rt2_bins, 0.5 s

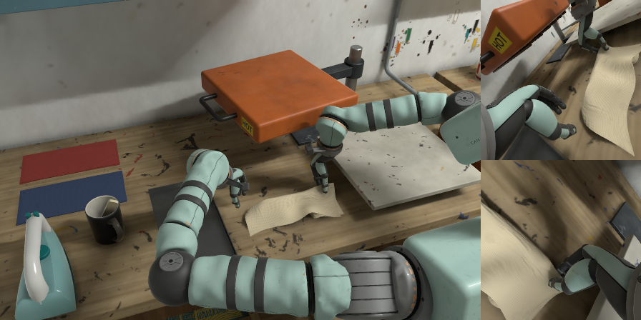R 531 61 23, -53 0 -85, 85 0 -53, 1, tips 14 29 105, 18 42 106, 3 43 106. L 536 297 54, -7 -15 -99, -83 55 -2, 31, tips 13 -18 105, 18 -61 105, 3 -61 106. Camera -271 556 832, 75 -24 -61, -32 -95 -1

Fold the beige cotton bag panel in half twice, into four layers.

0 128 128 128 128 128 128 255 128 128 128 128 128 128 128 128 128 123 136 125 102 79 84 157 128 128 128 128 128 128 128 128 128
